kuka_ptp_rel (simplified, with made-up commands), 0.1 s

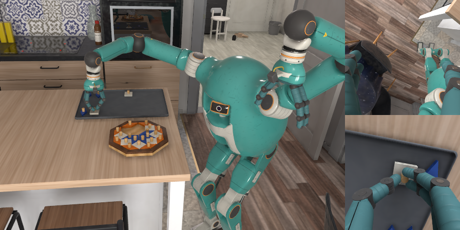R joints 115 84 -89 85 103 -84 40, 564 -392 35, 4 -1 -100, 96 -26 5, 4, tips 0 -11 146, 12 8 147, -12 12 147. L joints 46 141 -2 88 140 -109 100, 336 425 321, 0 0 -100, 0 -100 0, 126, tips 0 75 145, 12 -74 147, -12 -74 147. Torso joints 396. Base. Camera 1018 845 702, -52 -70 -48, -81 58 3

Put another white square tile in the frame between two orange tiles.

R: PTP_REL {A1 0.61, A2 0.09, A3 0.43, A4 -0.18, A5 0.14, A6 -1.05, A7 -0.03}
R: GRIP(0.2)
